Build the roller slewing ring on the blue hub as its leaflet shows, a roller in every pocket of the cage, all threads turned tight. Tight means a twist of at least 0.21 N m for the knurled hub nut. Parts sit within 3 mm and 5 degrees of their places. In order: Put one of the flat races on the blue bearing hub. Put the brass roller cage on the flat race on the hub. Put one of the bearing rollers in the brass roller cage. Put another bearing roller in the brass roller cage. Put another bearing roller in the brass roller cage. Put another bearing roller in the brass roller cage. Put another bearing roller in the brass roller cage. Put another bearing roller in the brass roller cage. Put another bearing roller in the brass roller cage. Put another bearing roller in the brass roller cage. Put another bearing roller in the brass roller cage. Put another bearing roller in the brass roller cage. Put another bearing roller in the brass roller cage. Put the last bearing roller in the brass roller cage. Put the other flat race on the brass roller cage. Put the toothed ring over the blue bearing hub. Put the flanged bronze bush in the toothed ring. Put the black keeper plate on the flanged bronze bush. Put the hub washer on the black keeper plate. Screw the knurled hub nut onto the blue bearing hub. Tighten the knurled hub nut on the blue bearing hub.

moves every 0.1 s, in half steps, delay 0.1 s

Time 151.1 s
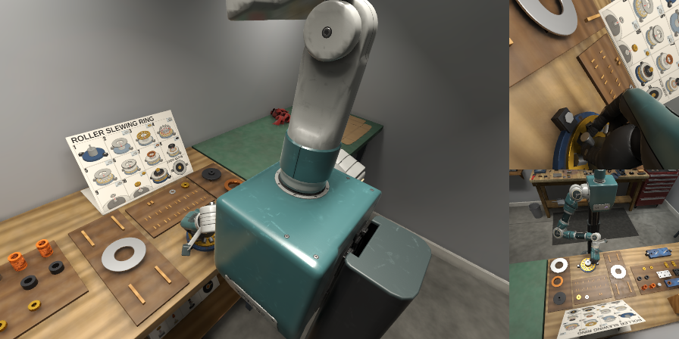C534 R471678400517594529415499553003t515534624i516559626m507544568r490542560l479540555e561643406

R505502504502500501500
R504500501508500496500
R499502496516500490500
R496504492521500488500
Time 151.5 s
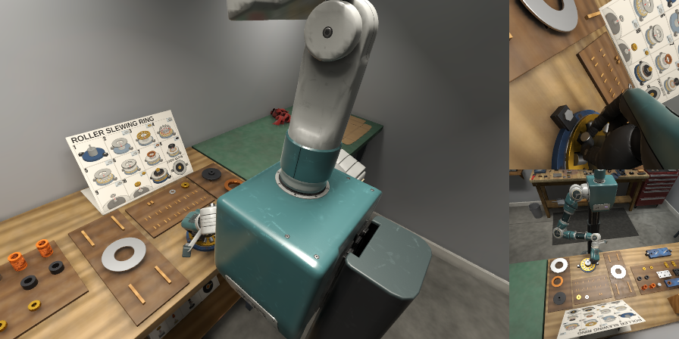C534 R472678401520592533415499553003t516534624i516559626m507544568r490542560l479540555e559644406

R496504492518500489500e470506497
R499502496511500493500
hold
hold
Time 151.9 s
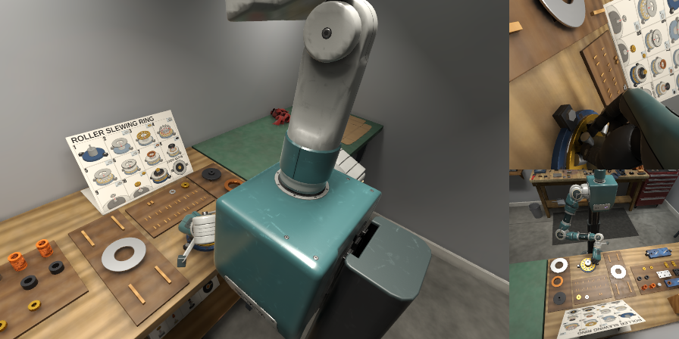C534 R472678401524588541415499552003t516534624i516559626m507544568r490542560l479540555e555645405

Ri500495499
Rt500506498i500494498l500500499
Rm500500499r499500499
Rt500505499
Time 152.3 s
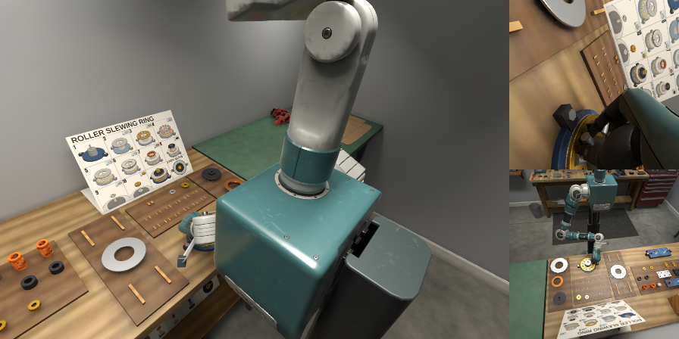C534 R472679401524588541415499552002t515534624i516559626m507544567r490542560l479540554e555645405

Rt500504499i501496499r500500499
Rt500501500i500499500m500500501r501500500
Rt500499500i500501500m500500501r501500501
Ri500502500r500500501
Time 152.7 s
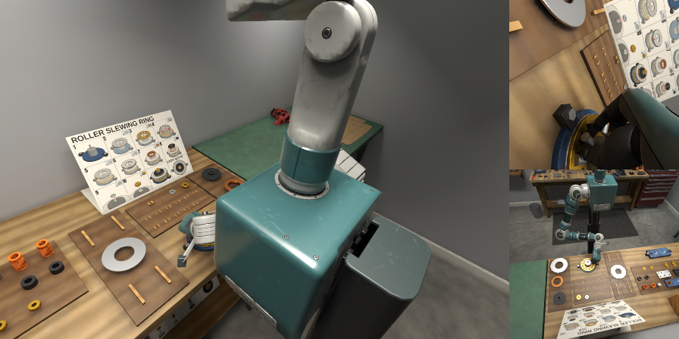C534 R472678401524588541415499552003t515533624i516559626m507544568r491541560l479540554e555645405

Rt500498500
Rt500497500i499503500
Rt500495500i499504500
Rt500495500i499505500
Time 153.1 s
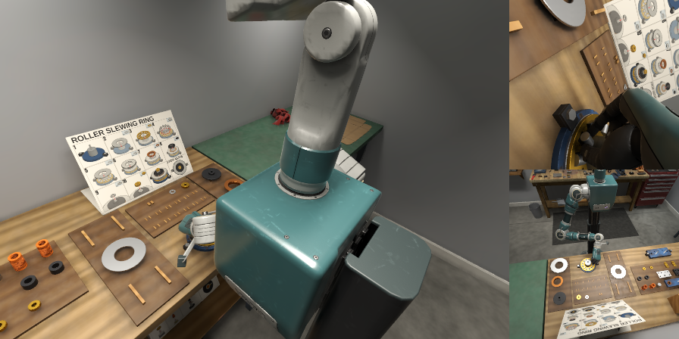C534 R472679401524588541415499552005t515533624i516560625m507544568r490541560l479540554e555645405

Rt500494500i499506500
Rt500494501i499506501
R501500498t500494501i499506501
R499488496t500493501
R498472493i499506501
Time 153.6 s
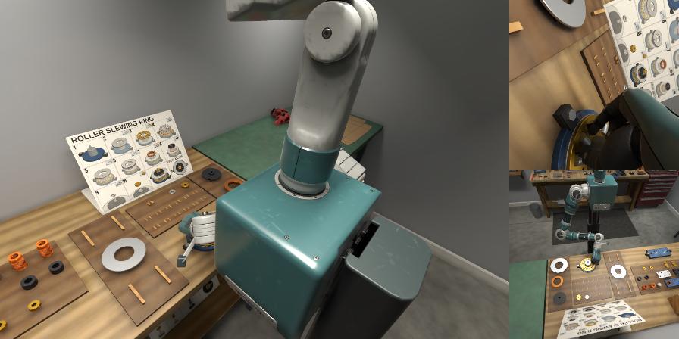C534 R472678400524588541415499552008t516531623i515562625m507544568r490541560l479540554e555645405

R495448490t500494501i499504501
R495434490t500501501i500499500m500500502r500500502l500500502
R497436491t500504500r500499503l500500503
R497450495i501497499r500498503
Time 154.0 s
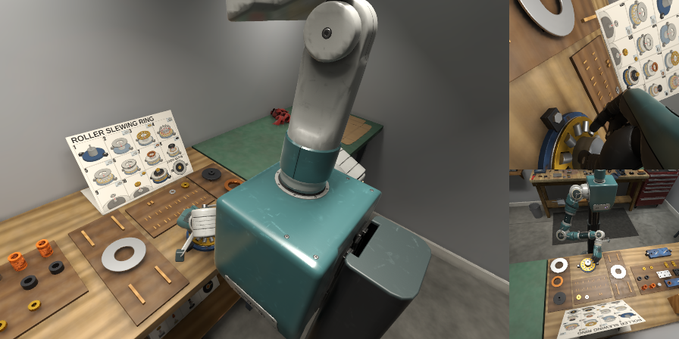C534 R471668399524588541415499552015t516525625i515567626m507544569r490541561l479540555e550644406

R499472497503500499500m499500502r500499503
Rl500500502
R501498496m500500502r500500502
Rm500500502
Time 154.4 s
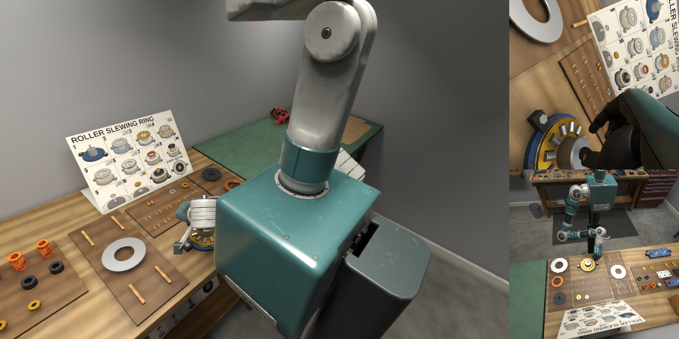C534 R471663399525587542415499552011t516529624i516565625m506544571r490540565l478540558e549644406

Rm500500502
Rt499496501i499506501m500500502
Rt499484503i498519503
Rt499470502i499532501m500500502l500499501
Rt500466498i500533497
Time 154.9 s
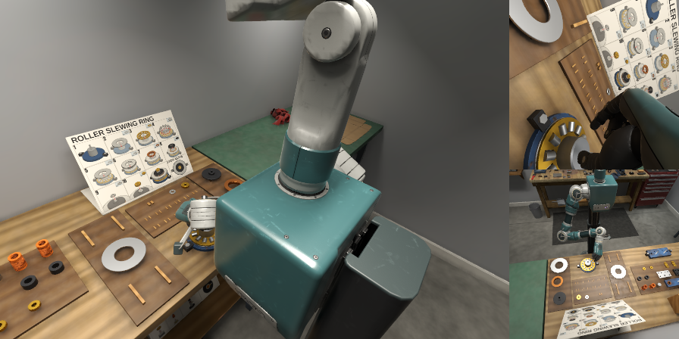C534 R471663399525587542415499552035t515514627i514583628m506544574r490540566l478540559e549644406

Rt500474496i501522496
hold
Rt500494498
hold
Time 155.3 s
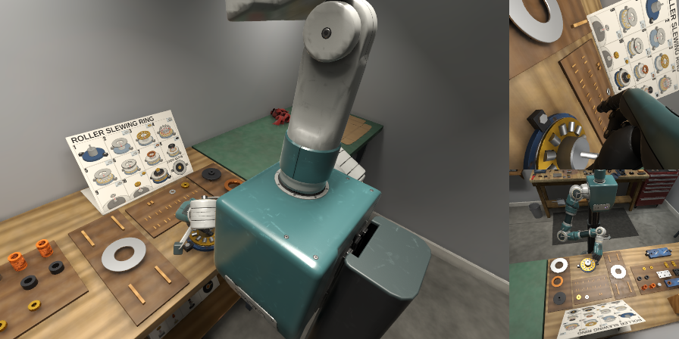C534 R471663399525587542415499552071t515489623i515605624m506544575r490540566l478539559e549644406

R497500497499500502500t500503501i500498501
R479506487494502504500t500509501i500492501
R458512474489504509500t500514501i500489501
R435518460484506512500t500513499i500488501e455516469
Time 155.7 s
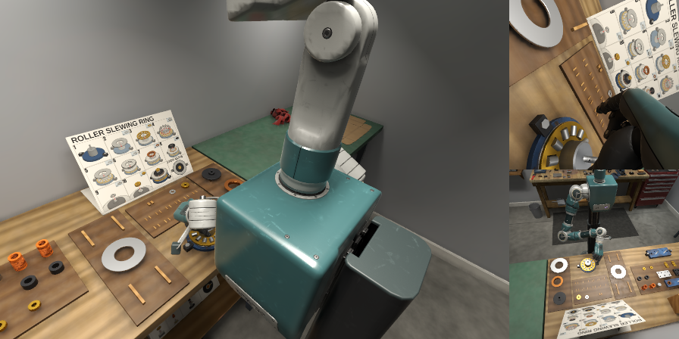C534 R467664397522590538416498554059t515497624i515597626m506544575r490540566l478539559e546646404

R421524452479508514500t500510494i500493499e449516463
R416526448476508517500t500511488i500492491
R416526448476508517500t501511484i500490485
R418526448477508518500t500505491i501490483
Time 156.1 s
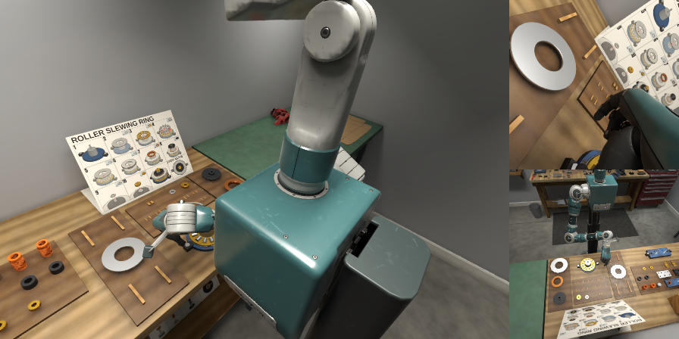C534 R449669386514597522419499559037t515512614i515583618m506544575r490540566l478539559e535649395

R415528450477508518500t500504493i500497492
R415528450477508520500t500500499i500500499e457506457
R421528452477508518500t500506498i500496501m500500498r500501499l501500499e462502462
R444530465483506513500t501501499i501498498m500499500r499500500l501500500
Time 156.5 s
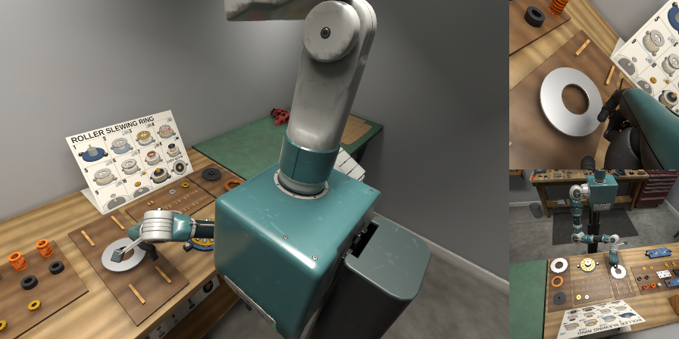C534 R431675376503600505423499563031t516516608i515579611m506544574r491540566l478539559e525650385

R469530479491502508500t500504499i500496498m500500499
R489520490t501509498i501491497m500500497r500500498l500501498
R497506495499500502500t500499500i500501499m500500501r500500501l500500501
R501500498m500500501l500500501
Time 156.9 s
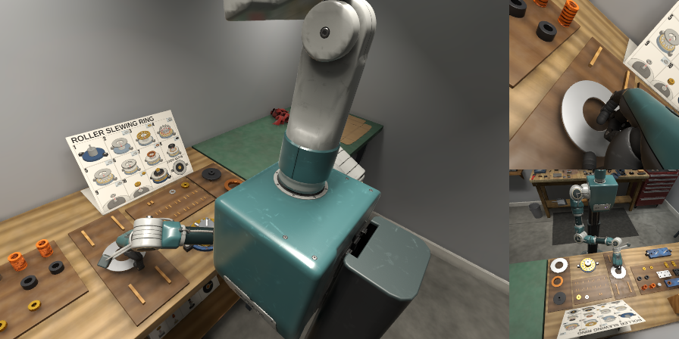C534 R427680373500600501423499564020t516522606i517571608m506544572r490540564l479539558e524651383

Rt500494500
hold
hold
R501508498
R501518498499500502500
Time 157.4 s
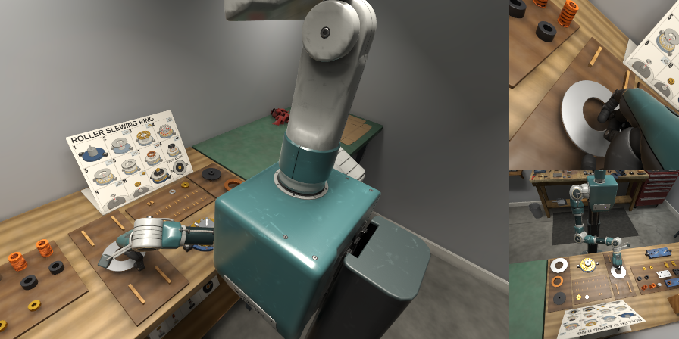C534 R427680373499600501423499564029t516517607i516577608m506544574r490540566l479539560e524651383

R501524498
R501522498
R501514498
hold
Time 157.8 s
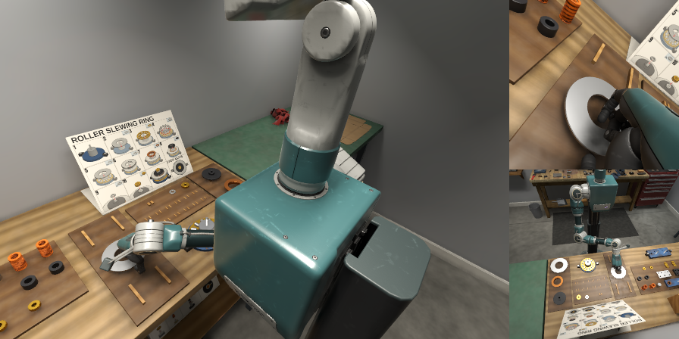C534 R427684373499600500423499564029t516517607i516577608m506544574r490540566l479539560e526651382

hold
Rt500502500i500497500
Rt501508500i501492500
Rt501512500i501488500
Rt501511500i501488500
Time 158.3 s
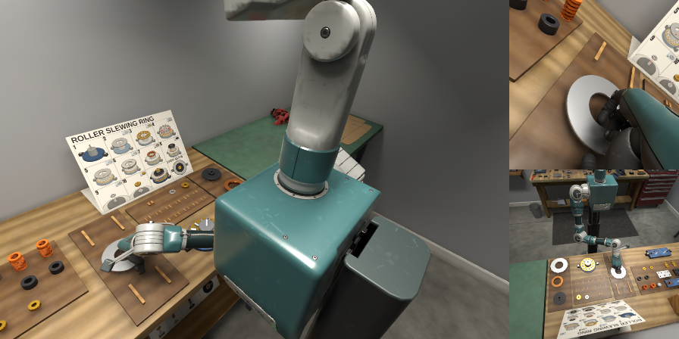C534 R427684373498600500423499564022t517521607i517572608m506544574r490540566l479539560e526651382

Rt501505500i500501500
Rt500498499i501497498r500500499l500500499
Rt499501498i501493496m500500497r500500497l501500497
Rt500504497i502489495
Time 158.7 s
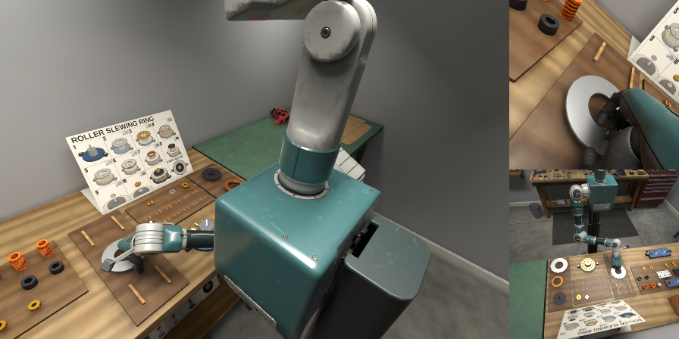C534 R427684373498600500423499564019t517524607i517571608m506544574r490540566l478539559e526651382

Ri501491497m500500497r500500497
Rt501509497i502490497m500500497r500500497l501500497
Rm500500497
Rm500500497r500500497
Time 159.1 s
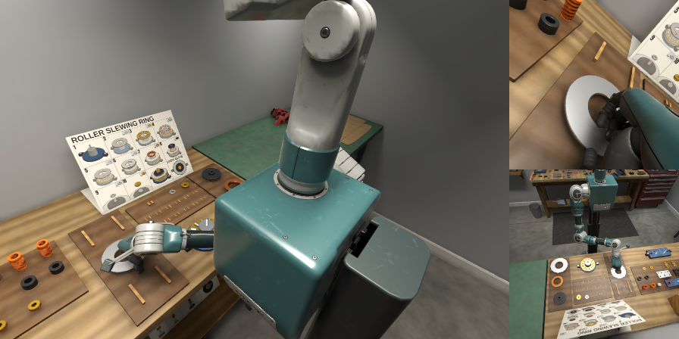C534 R427684373499600500423499564017t517524606i517568608m506544569r490540562l479539555e526651382

Ri501490496m500500497r500500497l500500498
R501496498
R501494498m500500497r500501497l500501498
R501490498
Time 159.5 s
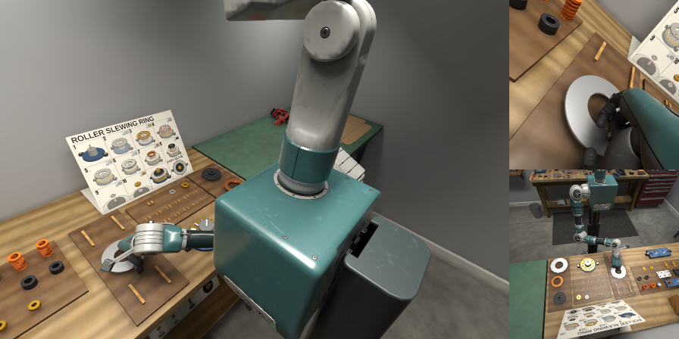C534 R427684373499600500423499564017t517524606i517568608m506544566r490540559l479539553e526651382

R501488498t500508497m500500497l500501498
hold
Ri502489495m500501498r500501499l500501499
hold
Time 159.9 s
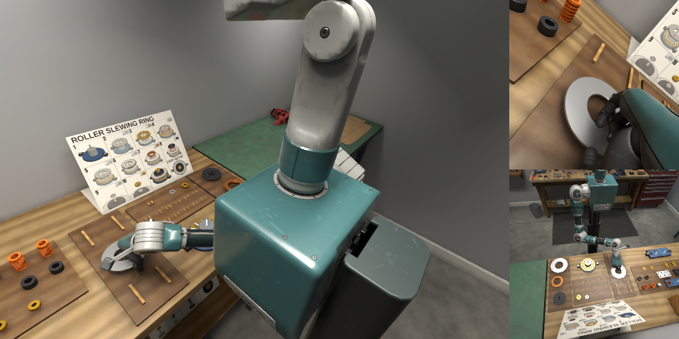C534 R427683373499600500423499564017t517525606i517569609m506544563r490541557l478541551e526651382

hold
R516496484t500507498r499502499l500501500
R534496471
R552498456
R560498452e542514488
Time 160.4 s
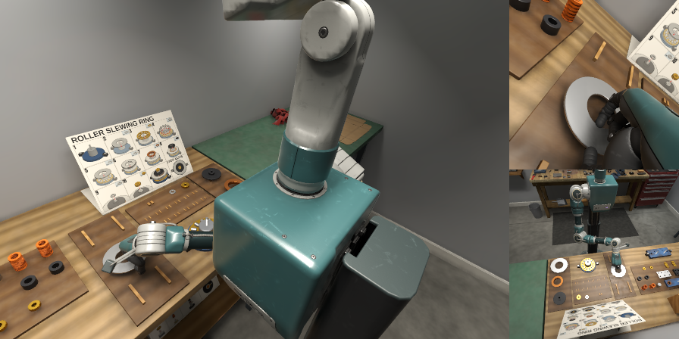C534 R431683370499600500423499564017t517525606i517569609m506545562r490543556l478542551e530653380

R563498447e542514488
R563498447e543512484
R564500445e544512481
R564500445e545510479
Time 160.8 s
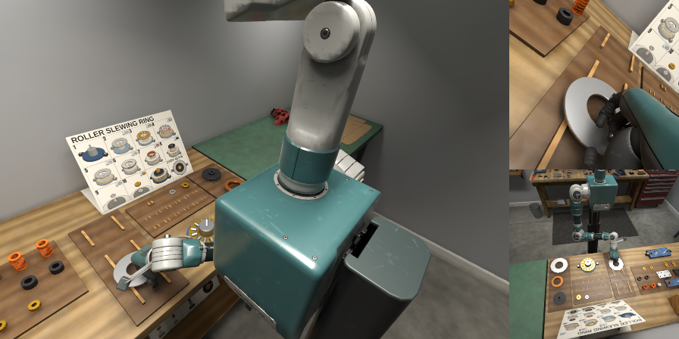C534 R444683359498600500424499564017t517525606i517569609m506545562r490543556l478542551e539656377

R559500447e540508481
R552502456
R538506468
R524508478
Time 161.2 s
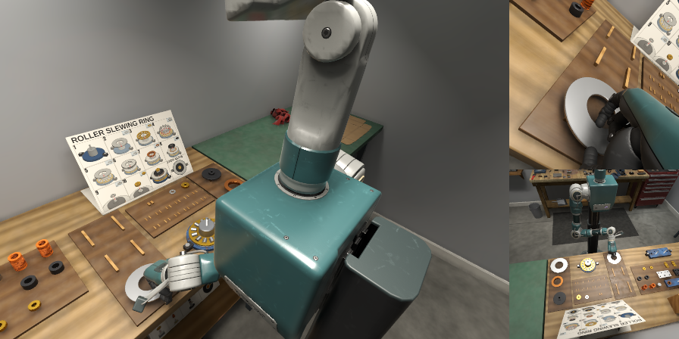C534 R456683350498600500424498565017t517525606i517569609m506545562r490543556l478542551e547657373

R510506489
hold
hold
hold
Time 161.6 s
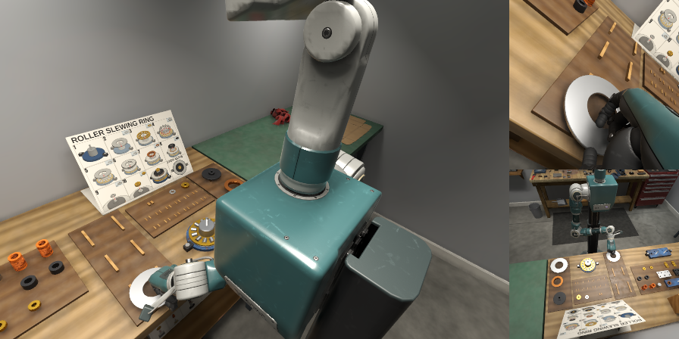C534 R458684348498600500424498564017t517525606i517568608m506545562r490543556l478542551e548657373

hold
hold
R501502498
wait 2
Rt500504499i501494498
Rt500500501i500499500
Rt500499500i500501500
R499502497t500498500i500501500
Rt500497500i500502500
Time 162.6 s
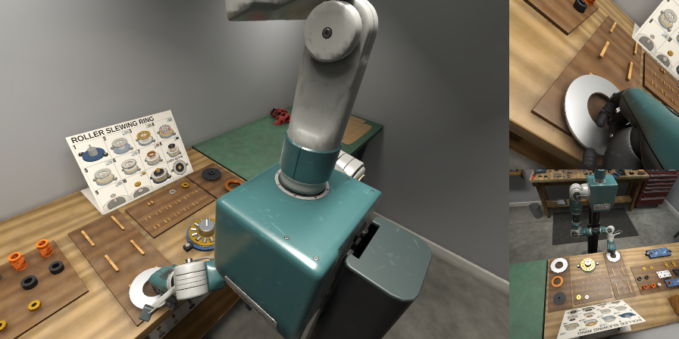C534 R458684348498600500424499564019t517523607i517570608m506545562r490543556l478542551e548657373

Rt500497500i500502500
Rt498492500i499508499m500499504r500499504l501498502
R501500498t499495500i499507499m500499506l500499503
Rm500500507r500498507l501498505
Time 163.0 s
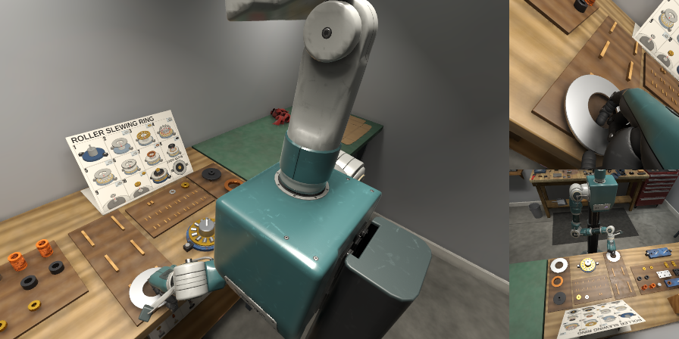C534 R458685348498600500424499564027t516518607i516575608m506544564r490542558l478541552e548657373

Ri500501500m500500506l500499504
R499490497m500500506r500501503
R498474499r500500502l500500502
R486464506501500503500r500500502
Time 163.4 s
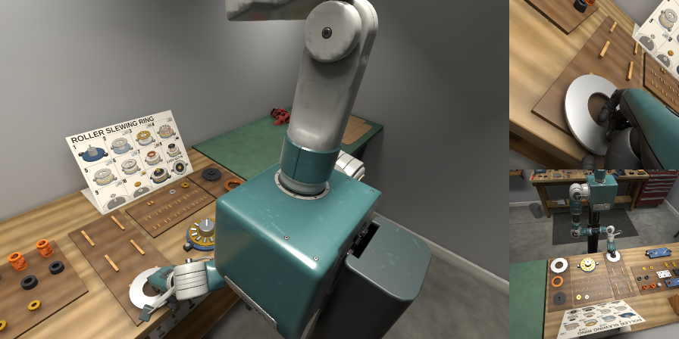C534 R458683348498600500424499564030t516516607i516578607m506544573r490541563l478540557e547657373

R468464515504500508500r500499503l501500502
R458474520505500510500r500500501
R460488519504500508500r500499501e474496515
R471496512503500505500
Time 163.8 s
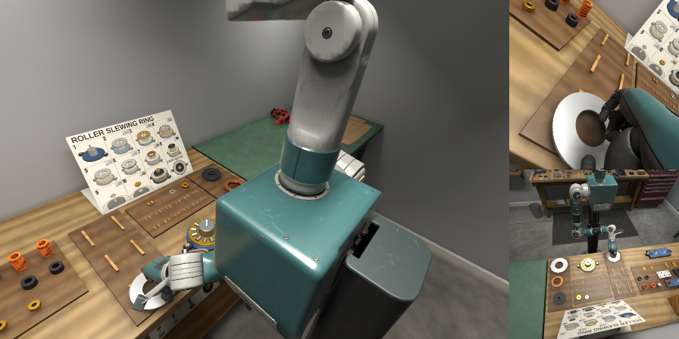C534 R451677351493600503424493564030t516516607i516578607m506544574r490541566l479540559e542657374

R486498504
hold
hold
hold
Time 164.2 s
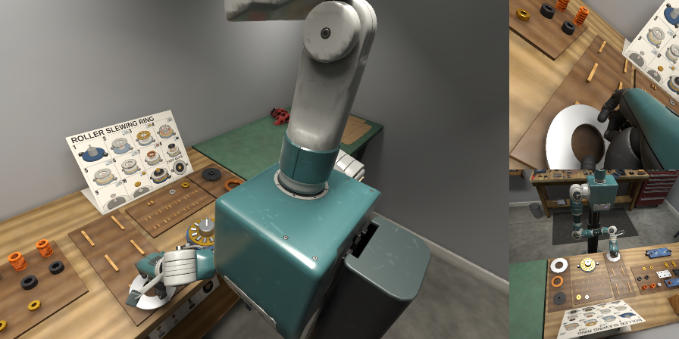C534 R448677353492600503424492564030t516516607i516578607m506544574r490540566l479540559e541657375

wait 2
Rt501496504i499507503m500501505r500500501l500499501
Rt501483511i500523506m498512524r500500512l501499507
Rt501468511i503541503m497546540r497523541l499506529
Rt499457499i504540497m498577530r496566545l494539545
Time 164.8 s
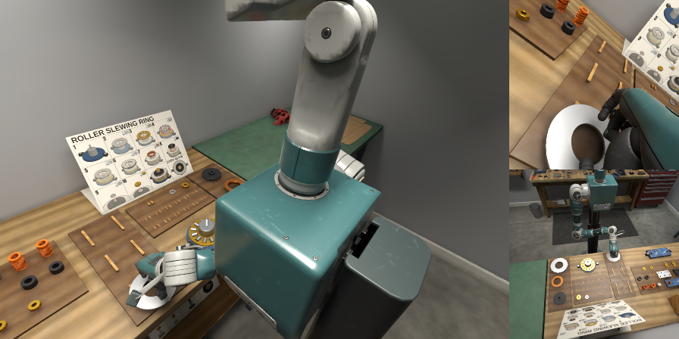C534 R448677353492600503424492564049t517507615i515592613m506548589r490539573l479538563e541657375

Rt496463489i505526494m500575509r497587525l490579523
Ri503514494r500571498l491576499
Rt499492492l494548480
Rm500504498l500515488
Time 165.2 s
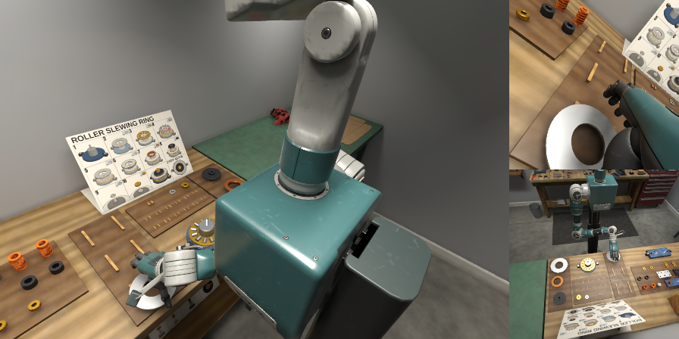C534 R448677353492600503424492564096t514464608i521628607m504628609r487625608l469615594e541657375

R501502498i500501500r500501499l501506494
R499518497t500503502i500498502m500499501
R499534497t500501501i500498502r500499501
R501538496499500502500t500504503i500498502
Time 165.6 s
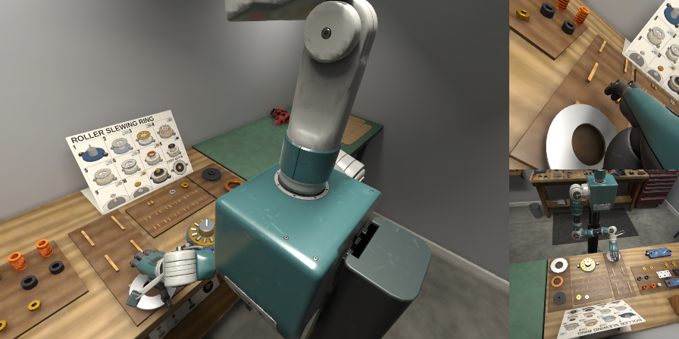C534 R448679353492600503424492564096t515465607i521629608m504630609r487629605l470624585e542657375

R501532496t500508505i500496502m500497501
R501518496t500499500i501500500m500500501
R501508498
R501502498t500495497m500501500
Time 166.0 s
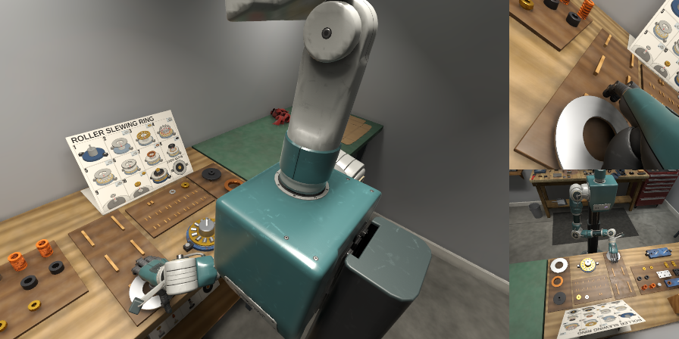C534 R448684353491600503424491564096t515468609i521627609m504628610r487629606l470624585e544657375

hold
hold
Rt501500500
Rt500501500
R501498498
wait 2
